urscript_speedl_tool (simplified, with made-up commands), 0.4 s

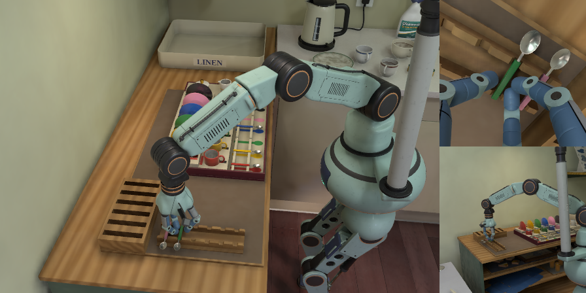R -118 892 747, 0 100 0, -99 0 11, 11, tips 0 -26 146, 7 3 148, -6 2 147. Base. Camera 940, 0 63 78, 100 0 0

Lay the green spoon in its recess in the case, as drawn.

speedl(in_tool([0.000, 0.000, 0.025, 0.00, 0.00, 0.00]), a=5)
rq_move(255)
set_thumb([0.000, 0.020, 0.002])
set_index([0.000, 0.000, 0.000])
set_middle([0.000, 0.000, 0.000])
set_base([0.000, 0.000, 0.000])
